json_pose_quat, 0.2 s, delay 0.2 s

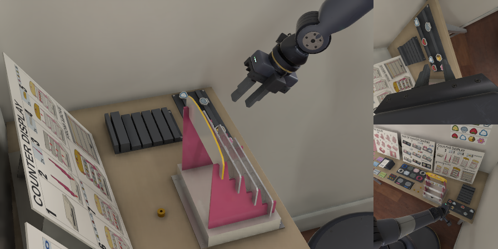R 517 -159 103, 53 -18 -83, -85 -4 -53, 32. Base. Camera 827 705 788, -15 -75 -65, -98 18 3
{"arm": {"position": [0.517, -0.159, 0.103], "rotation": [0.129, -0.674, 0.679, -0.260], "gripper": 0.032}, "base": [0.000, 0.000, 0.000]}

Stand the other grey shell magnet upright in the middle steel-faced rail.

{"arm": {"position": [0.546, -0.244, 0.080], "rotation": [0.055, -0.703, 0.694, -0.144]}}
